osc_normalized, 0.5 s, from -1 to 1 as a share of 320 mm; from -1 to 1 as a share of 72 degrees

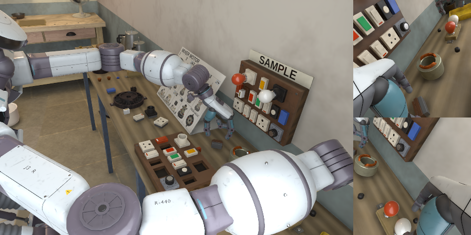R 868 -623 115, 1 1 -100, 87 50 1, 32, tips 21 21 153, 21 94 155, 9 54 93. L 867 -224 63, -4 -5 -100, -77 64 0, 36, tips 21 -19 153, 21 -97 155, 9 -54 93. Camera 314 -902 686, 39 74 -54, 90 -44 4

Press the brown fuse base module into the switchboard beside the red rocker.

[0.000, -0.001, 0.000, 0.000, 0.000, 0.000, 0.46, 0.000, 0.000, 0.000, 0.000, 0.000, 0.000, 0.000, 0.000, 0.000, 0.000, -0.005, -0.030, 0.000, 0.000, 0.000, 0.41, 0.000, -0.003, -0.002, 0.000, 0.003, 0.000, 0.000, 0.000, 0.000]
